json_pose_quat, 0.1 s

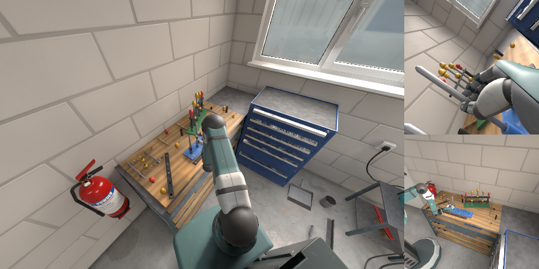R 633 -117 157, 91 38 15, 38 -92 -1, 6, tips 14 36 124, 24 57 125, 5 58 125. Base. Head -25 45. Camera 14 138 835, 64 -30 -71, -42 -91 0
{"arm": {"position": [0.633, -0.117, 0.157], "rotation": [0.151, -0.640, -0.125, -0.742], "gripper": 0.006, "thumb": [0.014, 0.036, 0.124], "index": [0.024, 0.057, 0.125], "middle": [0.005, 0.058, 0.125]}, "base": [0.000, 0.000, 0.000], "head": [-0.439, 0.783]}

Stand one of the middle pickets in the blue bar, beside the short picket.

{"arm": {"position": [0.634, -0.117, 0.140], "rotation": [0.150, -0.641, -0.124, -0.743], "gripper": 0.000, "thumb": [0.017, 0.056, 0.116], "index": [0.022, 0.047, 0.121], "middle": [0.005, 0.048, 0.120]}}
